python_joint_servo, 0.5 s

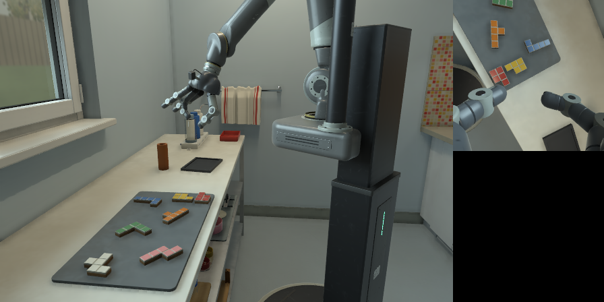R joints -11 2 17 133 23 35 -16, 413 275 294, 14 38 -91, 97 13 21, 46, tips 0 -42 168, 30 125 157, 0 27 160, -30 125 157. Torso joints 807. Camera -468 965 479, 69 -67 -26, -70 -72 -1
arm.servo_j([-0.197, 0.034, 0.301, 2.328, 0.394, 0.606, -0.276])
arm.gripper.move(0.046)
arm.move_thumb(0.000, -0.042, 0.168)
arm.move_index(0.030, 0.125, 0.157)
arm.move_middle(0.000, 0.027, 0.160)
arm.move_ring(-0.030, 0.125, 0.157)
torso.move(0.807)

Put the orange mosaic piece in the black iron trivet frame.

arm.servo_j([-0.490, 0.161, 0.297, 2.314, -0.222, 0.416, 0.591])
arm.gripper.move(0.031)
arm.move_thumb(0.000, -0.033, 0.160)
arm.move_middle(0.000, 0.025, 0.160)
